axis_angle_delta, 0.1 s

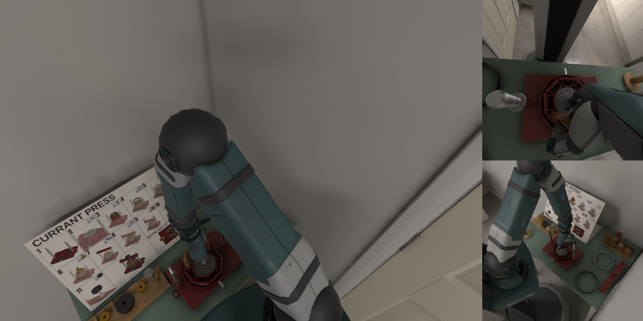R 388 127 77, 49 -25 -84, -80 26 -54, 24, tips 17 20 107, 16 73 108, 6 44 74. Base. Camera 14 143 875, 64 -26 -72, -38 -93 0

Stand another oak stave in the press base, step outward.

position: 0.0 0.0 1.9; gripper: 2.4; thumb: 0.0 -0.1 0.0; index: 0.0 0.1 0.0; middle: 0.0 0.0 0.0
base: 0.0 0.0 0.0
